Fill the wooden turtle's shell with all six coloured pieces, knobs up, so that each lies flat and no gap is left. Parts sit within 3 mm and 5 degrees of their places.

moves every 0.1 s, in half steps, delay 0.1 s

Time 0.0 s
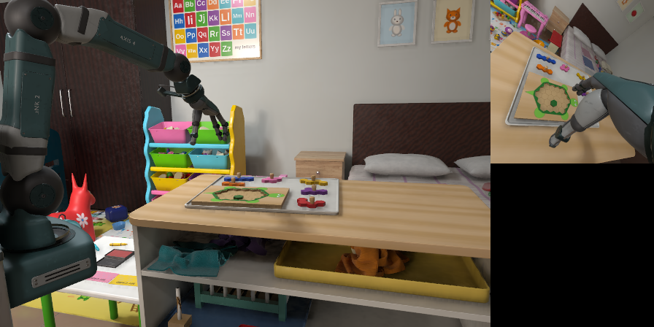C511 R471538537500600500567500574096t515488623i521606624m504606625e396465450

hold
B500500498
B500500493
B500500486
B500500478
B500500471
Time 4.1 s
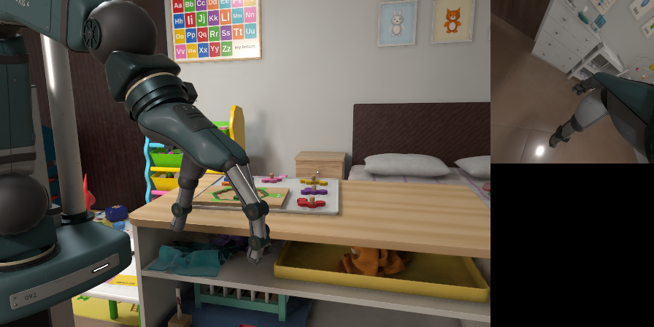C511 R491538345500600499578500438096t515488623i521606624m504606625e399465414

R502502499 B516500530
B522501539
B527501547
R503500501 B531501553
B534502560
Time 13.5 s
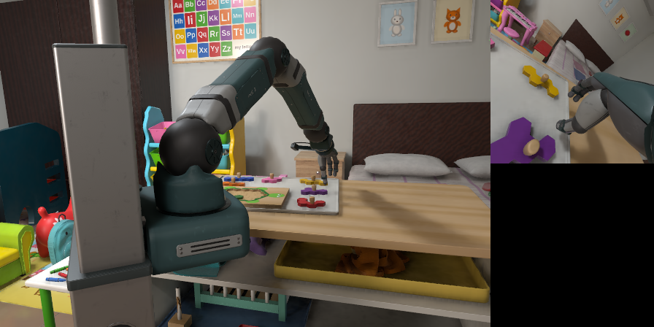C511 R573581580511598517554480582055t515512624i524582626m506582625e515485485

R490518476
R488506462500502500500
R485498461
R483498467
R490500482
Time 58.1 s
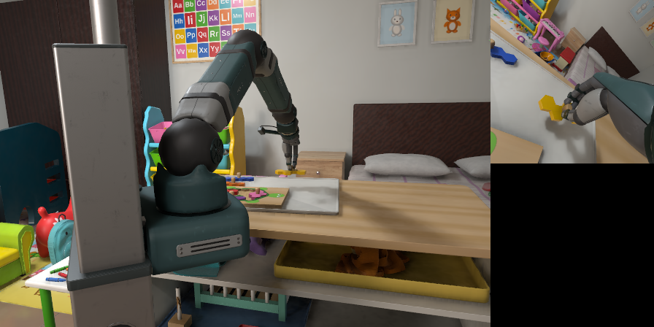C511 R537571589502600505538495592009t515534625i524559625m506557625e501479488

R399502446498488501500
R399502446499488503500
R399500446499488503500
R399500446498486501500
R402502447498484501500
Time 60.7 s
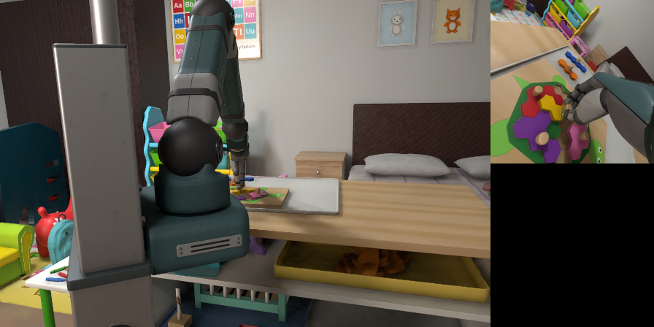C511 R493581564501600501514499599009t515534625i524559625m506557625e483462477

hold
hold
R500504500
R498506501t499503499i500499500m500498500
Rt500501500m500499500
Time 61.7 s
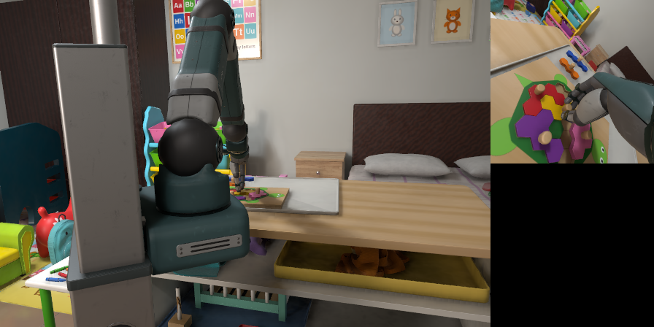C511 R493582564501600501514499599015t515531625i524562626m506560626e483463477

R500468534498498501500m500505500
R501482563
R500496588500498500500
R500500605
R499500611501498502500
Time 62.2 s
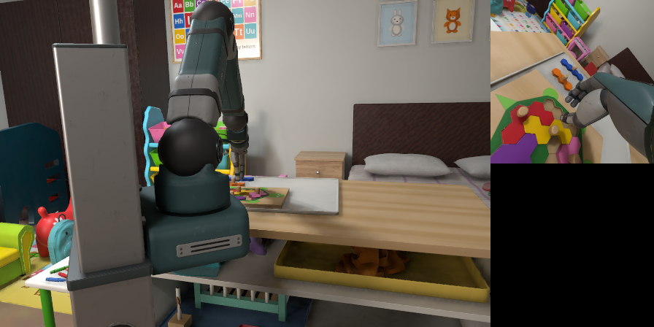C511 R493576576501600500513500599023t515528625i524565626m506566626e483466481

R498500614
R498500614
R500502613502498499500
R500502605502498499500
R500502594
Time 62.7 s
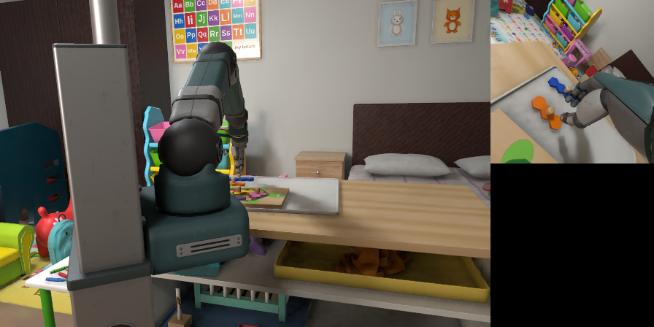C511 R492576607500600499512501599023t515528625i524566626m506566626e483487498

R500506567
R499512538
hold
R499502504502500499500
hold
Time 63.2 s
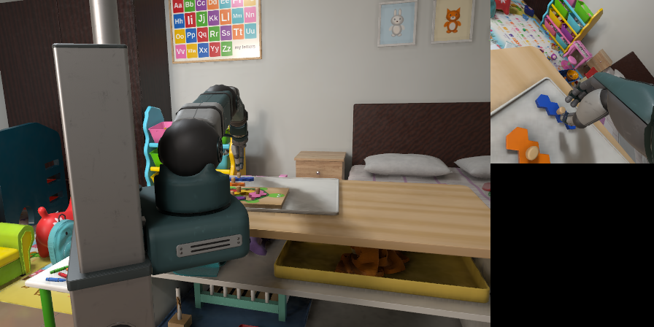C511 R492577622500600499511501599023t515528625i524566626m506566626e483510506

hold
hold
R500512500
R501526502t501503500i500499500m500499500
R501532502t501506499i500497499m500497499
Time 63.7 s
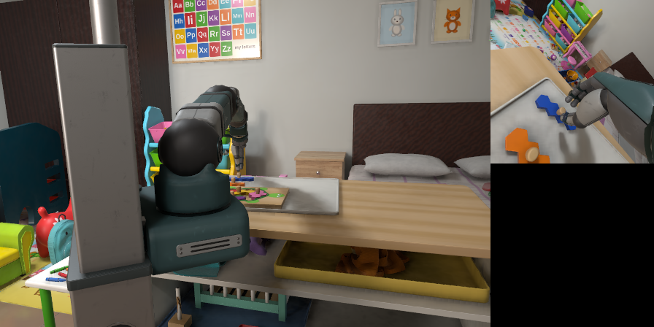C511 R492578622500600500511500599023t515528625i524566626m506566626e483511506

R500528500t500502500i500499500m500499500
R500514500i500499500m500499500
hold
Rm500499500
R499500498t500505500i500495500m500495500
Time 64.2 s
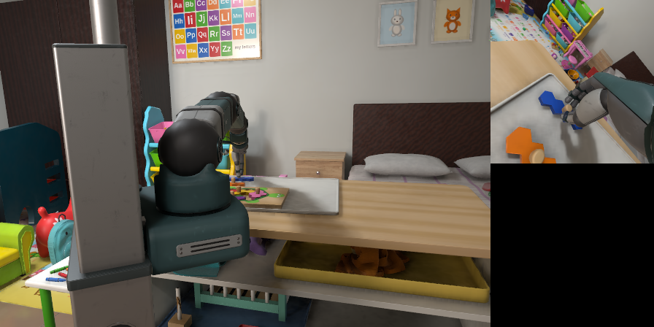C511 R492584623500600500511500599018t515530625i524564625m506564625e483515507

Rm500495500
Rt500506500i500495500m500495500
R500500500t500503500i500495500m500494500
Rt500503499i500499499m500499499
Rt500505498i499499499m500499498
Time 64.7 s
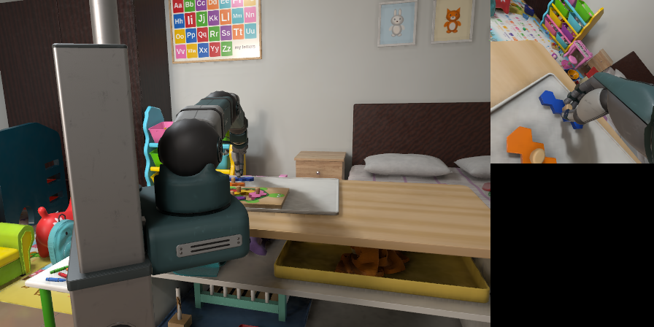C511 R492584623500600500511500599010t515534625i524559626m506559626e483514507

hold
Rm500498499
hold
hold
R500476500
R500450500
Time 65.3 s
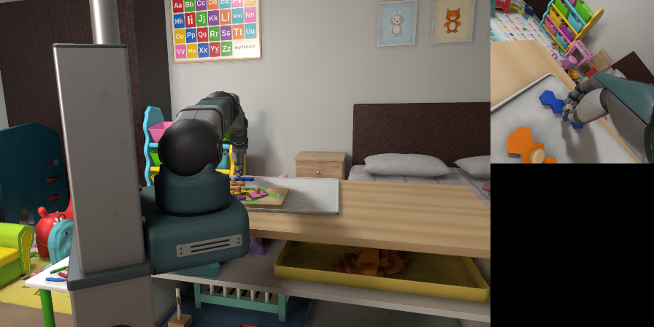C511 R492584623500600500511500599009t515535624i523559625m507559625e483515507

R500438494
R502444485
R506462465501502502500
R508482439499506503500
R509492415499506503500
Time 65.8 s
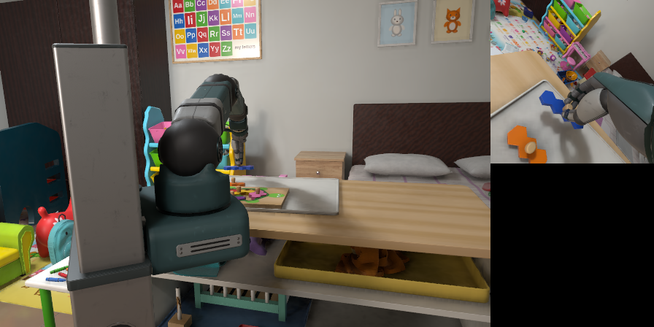C511 R492571619500600500512500599009t515535624i523559625m507559625e483500504

R509498401499508503500
R511502394499508504500
R510502392499508503500
R511502394497508503500
R512502398497510503500
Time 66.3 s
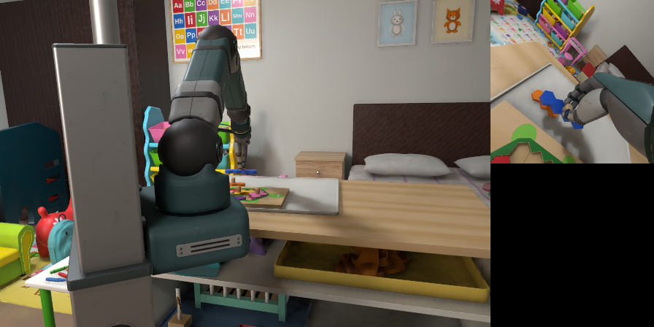C511 R495570593497600501519499598009t515535624i523559625m507559625e484473488

R511504415497508503500
R507506435499506503500
R504518461
R503526482498502501500
R501526496
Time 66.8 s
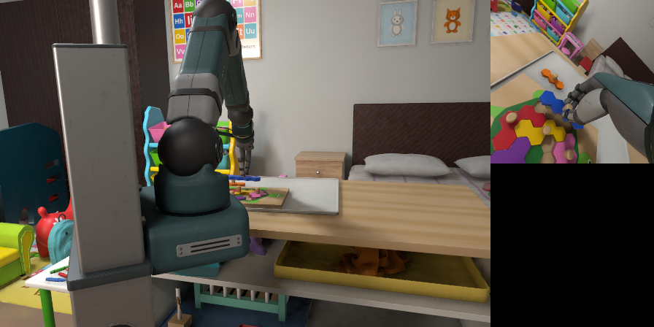C511 R497572573495600501525500597009t515535624i523559625m507559625e484463478

R500518500498500501500
R500512500
R500508500
R500506500
hold
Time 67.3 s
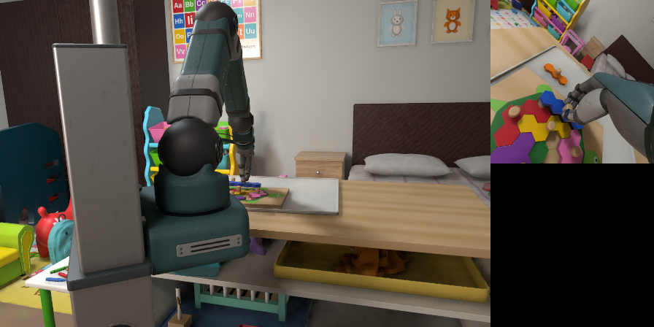C511 R497577573495600500525501597009t515535624i523559625m507559625e485465480

hold
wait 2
R502502499
R502506499502498499500
R500512500
R499516498
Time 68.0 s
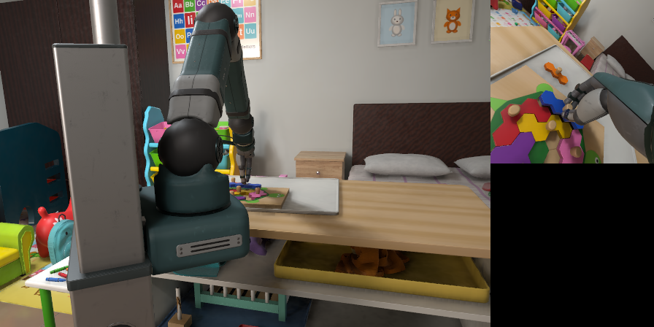C511 R497578573495600500525501597009t515535624i523559625m507559625e485465480

R499514498500500500500
R500512500
R500510500
R500506500
R500504500
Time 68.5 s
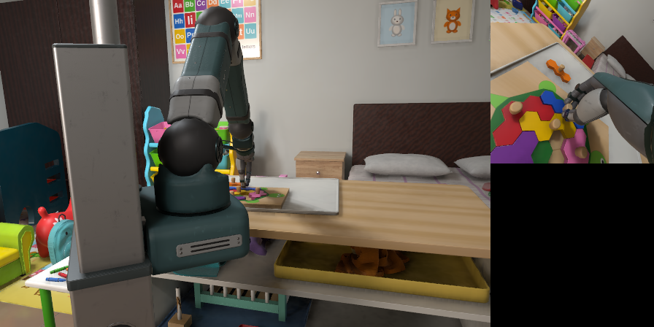C511 R497582573495600501524500597009t515535624i523559625m507559625e485467482

hold
hold
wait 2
R499502498t501503500m500499500
R499500498t500501500i500499500
R500498500t500499500i500501500m500501500
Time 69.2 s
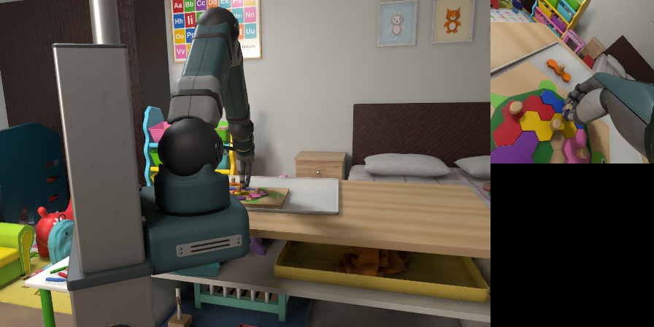C511 R497582572495600501524500597010t515535624i524559625m507559625e485467482

R500496500t500497500i500503500m500503500
R500492500i500503500
R499478503
R496466508500498500500t500495500i500504500m500505500
R488468521502496499500t500484500i500516500m500516500
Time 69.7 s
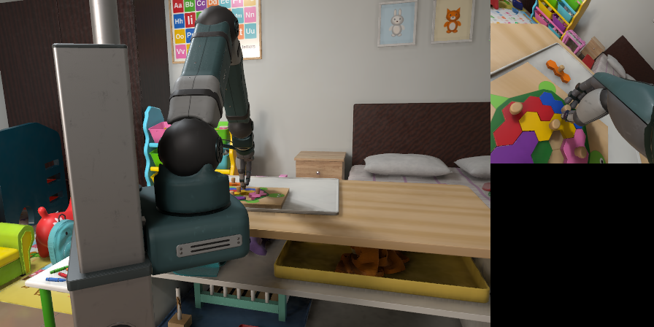C511 R497580573495600501524500597016t515532625i524563626m507562625e485466481

R478482538503492497500t500481500i500518500m500518500
R469492562505488496500m500514500
R460500578505486496500
R456502585507486496500
R456502585507486496500i500501500
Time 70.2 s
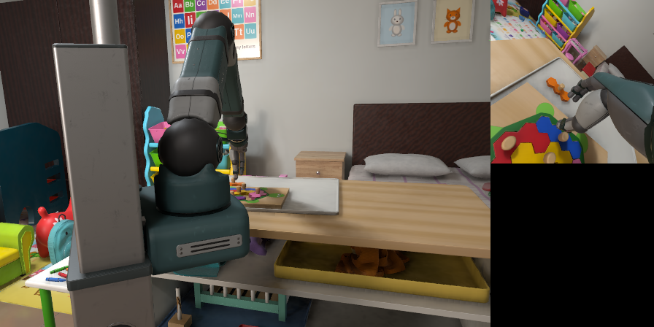C511 R490575586498600503516497599053t515513625i524581626m507581626e482470486

R460500578507488496500
R464500566507490496500
R476506543505492496500
R486510523
R494508508
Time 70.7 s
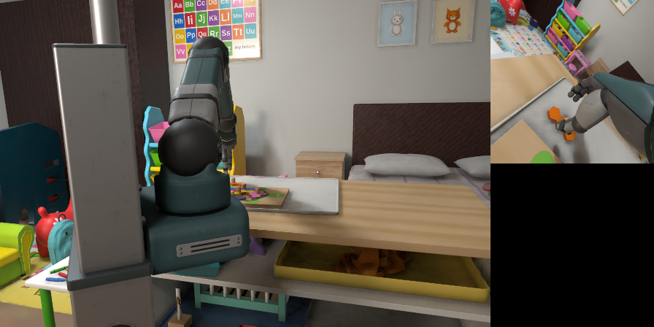C511 R481576605501600508505492600055t515512625i524582626m507582626e478482495

hold
hold
hold
R500498500508500500500
R500502500516500499500
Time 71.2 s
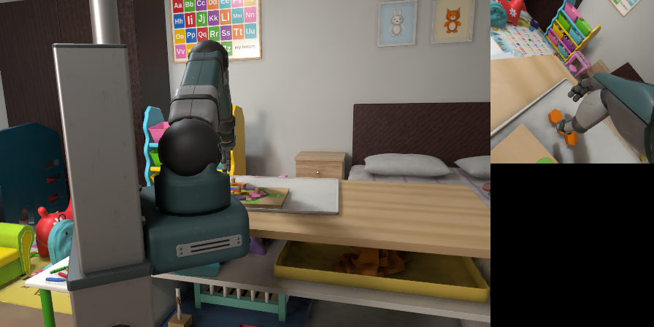C511 R480577606501600509505491600055t515512625i524582626m507582626e478483496

R500514500519502500500
R500530500515502500500
R501538502
R500538506502500499500
R498524520
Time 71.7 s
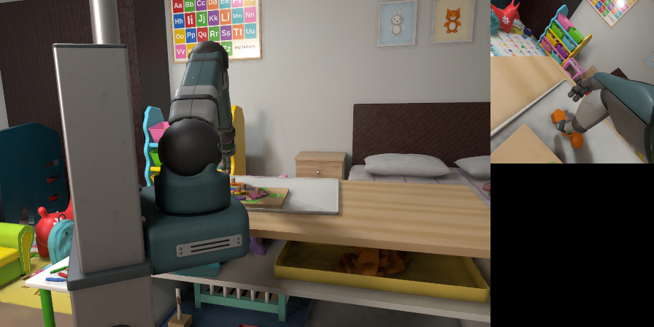C511 R480583606501598521505479598055t515512625i524582626m507582626e478484497

R496508535
R501500542
R507498542
R514498538
R517498533502502499500
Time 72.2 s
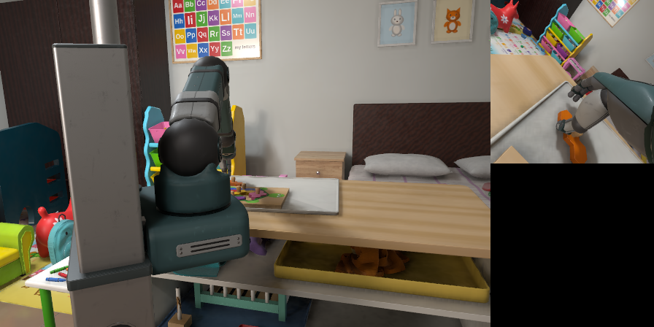C511 R480586614501598521505479598055t515512625i524582626m507582626e478493501

R510500520
hold
hold
hold
hold
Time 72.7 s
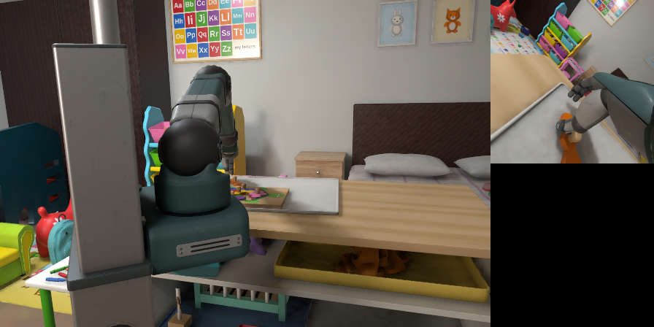C511 R482586620501598521506479598055t515512625i524582626m507582626e479498503

R499484498496500501500t500512500i500488500m500488500
R501470496490500501500
R502464493485500500500t500512500i500488500m500487500
R507466487482502502500t500505500m500494500
R517478474480504502500t500504500i500496500m500496500
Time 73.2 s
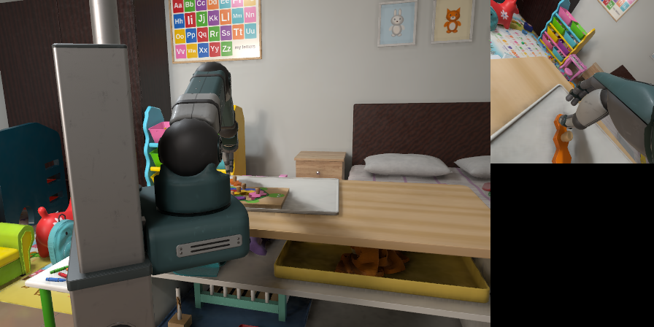C511 R483580618501599513506487599030t515524625i524569626m507569626e479496502

R525492461482504502500t500503499i500497499m500498499
R525506459485504500500t500505499i500497499m500497499
R521516466490504501500t500502500i500499500m500499500
R513526481t500503499i500499500m500498500
R505530494t500502500i500498500
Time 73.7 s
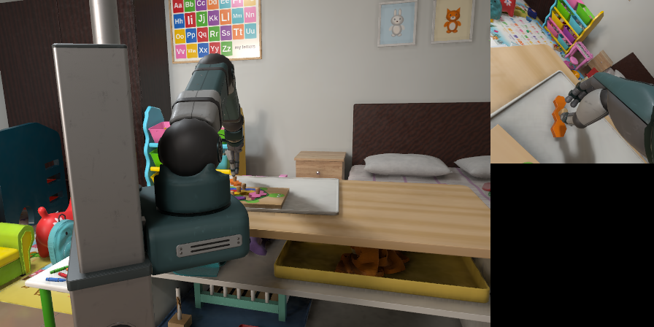C511 R488580609500600500510500599022t515529624i524565625m507565625e481491500

R500522500t500503500i500499500
R500508500t500498500i500501500
Rt500502500i500499500m500498500
Rt500504500i500496500m500496500
Rt500504500m500495500
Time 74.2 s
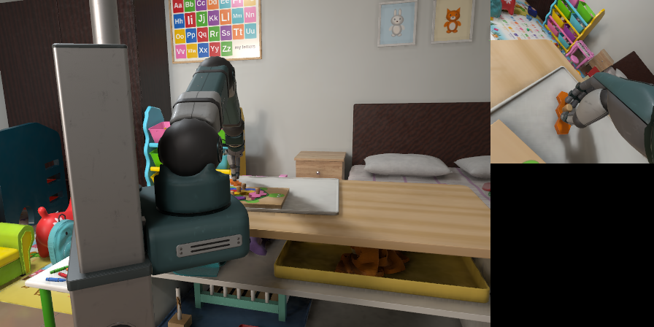C511 R488584609500600500510500599018t515531624i524564625m507563625e482493501

Rt500504500i500496500m500495500
Rt500504500i500496500m500495500
Rt500499500i500496500m499500500
Rt500501500i500499500m500499500
Rt500505499m500498499
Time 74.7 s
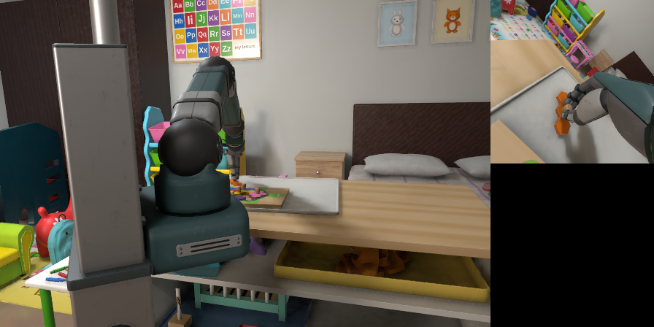C511 R488584609500600500510500599011t515533625i524558626m506558626e482493501

hold
Ri499498499m500497499
hold
hold
R500472500t500505499
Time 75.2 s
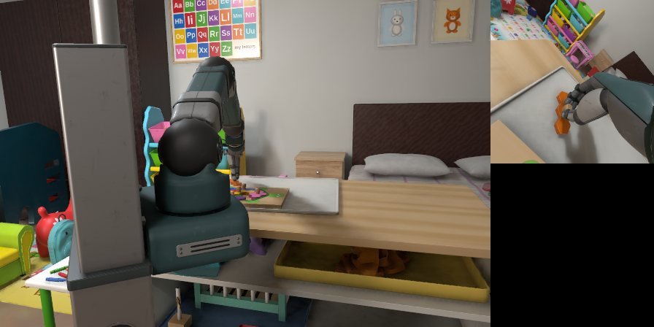C511 R488584609500600500510500599009t515534625i524559625m507558626e482493501

R501446497
R503440489
R505450477
R510470451
R515488420499502498500
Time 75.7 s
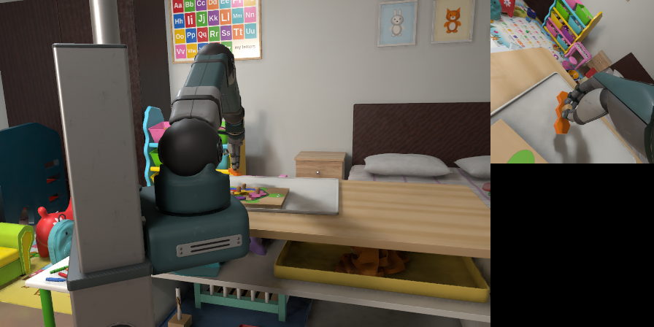C511 R489572605500600500510500599009t515534625i524559625m507558626e482485497

R521496399499504498500
R523500392500504500500
R524500390499506498500
R523500388499506498500
R523500388497506499500
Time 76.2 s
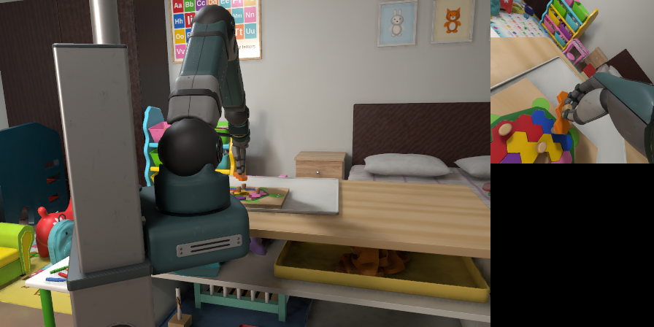C511 R495571578501600501514499599009t515534625i524559625m507558626e483466481

R523500392497506499500
R521502407499506498500
R518506425499506498500
R513516454
R506526479
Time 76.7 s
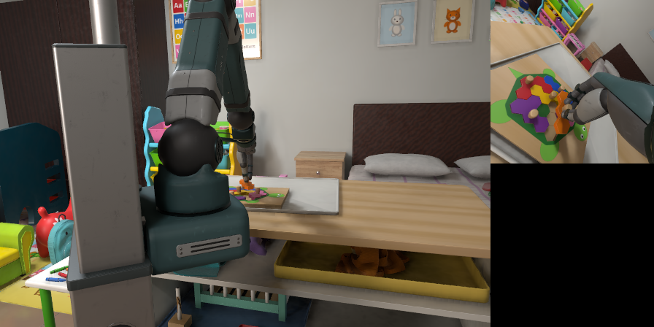C511 R500572553503600502519498598009t515534625i524559625m507558626e484455466

R503526495
R502518499
R502510499
R500508500
R500506500
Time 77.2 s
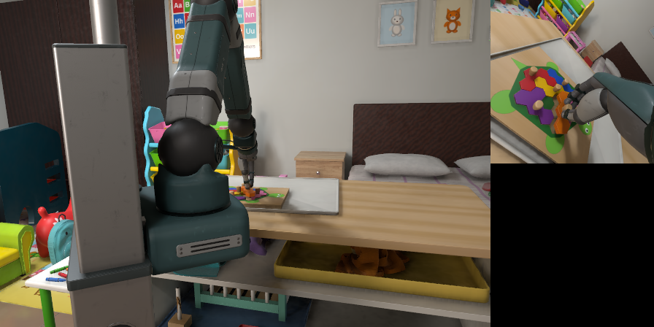C511 R501577552503600501519499598009t515534625i524559625m507558626e485456468

R500504500
hold
hold
hold
R497500503496500501500
R493502504492500502500
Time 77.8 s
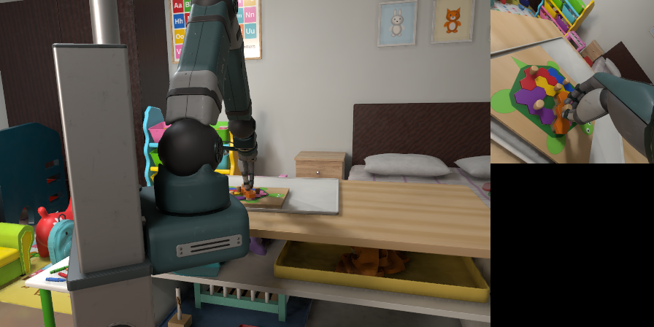C511 R500578552503600501519499598009t515534625i524559625m507558626e485457469

R495504504494500502500
R498504501
R500506500
R500508500
R500510500
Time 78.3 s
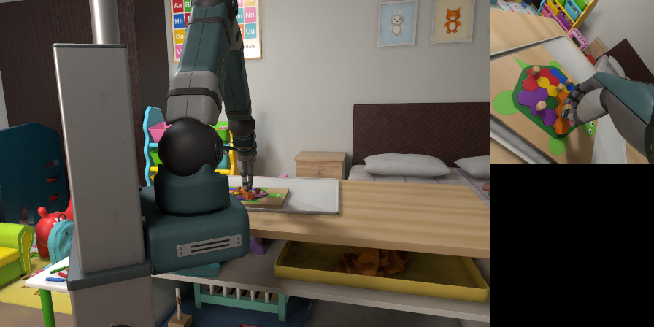C511 R500579552501600497519503598009t515534625i524559625m507558626e485458471

R500510500
R500508500
R500506500
hold
hold
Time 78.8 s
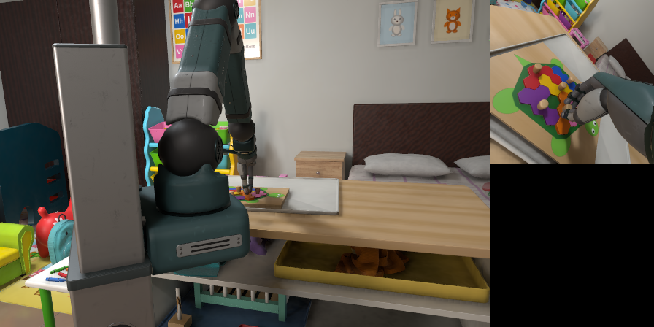C511 R500582552502600497519503598009t515534625i524559625m507558626e485459472

hold
R502502499
R502504499t501504499i500499500
Rt500501500m500499500
Rt500499500i500501500m500501500
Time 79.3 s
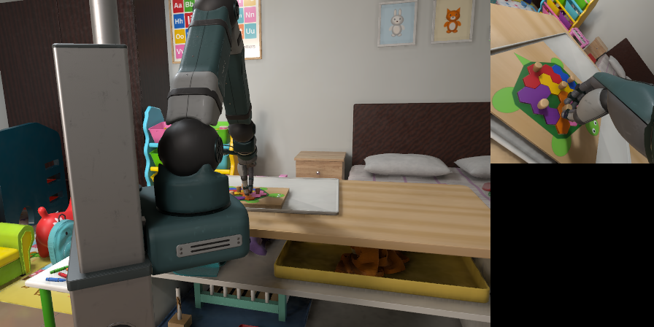C511 R500582552502600497519503598009t515534625i524559625m507558626e485459473

R500496500t500497500i500503500m500503500
R500492500t500496500i500504500m500504500
R502472499
R505452496500502500500i500501500m500503500
R523436493500506500500t500500499
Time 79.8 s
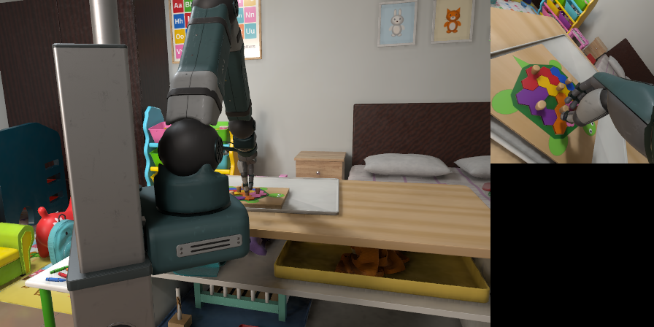C511 R500578552502600497519502598018t515530625i524563626m507562626e485458471

R543434491502510499500t500497500i500504500m500505500
R569446485504516501500t500487500i500514500m500514500
R590462478504522501500t500487500
R600474477504524501500
R604476476506524498500
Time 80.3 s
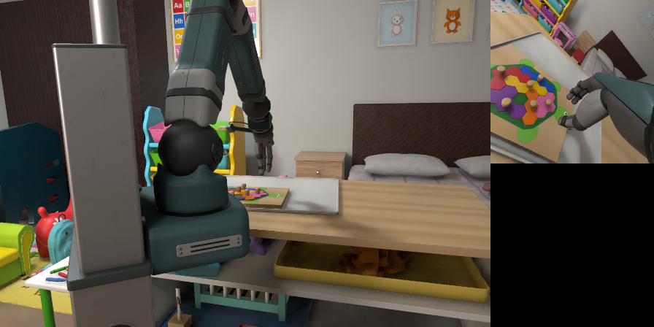C511 R516564549501600500533500594042t515519625i524575626m507575626e487452460

R602478476506524498500
R595480476506522498500
R576484480504516499500
R552488486502510499500
R527494493
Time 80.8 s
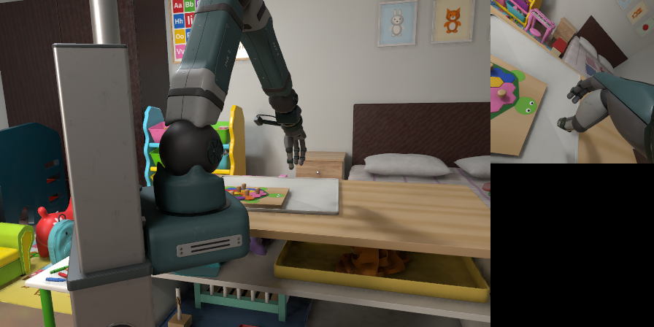C511 R539559544502600504551496586045t515517625i524577626m507577626e493451456

R511500496500502500500
hold
hold
hold
hold
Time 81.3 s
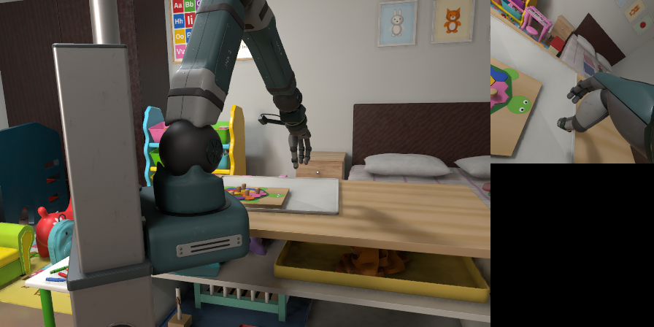C511 R541559543502600504552496585045t515517625i524577626m507577626e494452456

hold
hold
hold
hold
hold
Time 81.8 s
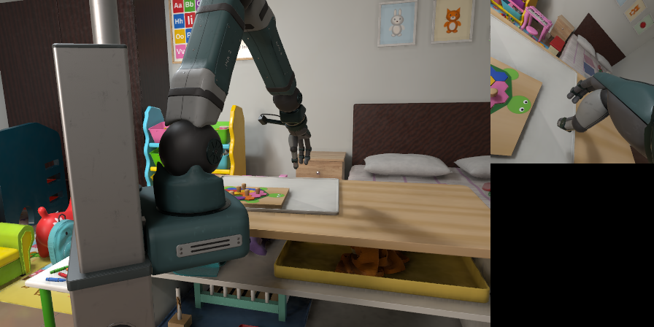C511 R542559543502600504552496585045t515517625i524577626m507577626e494452456

done
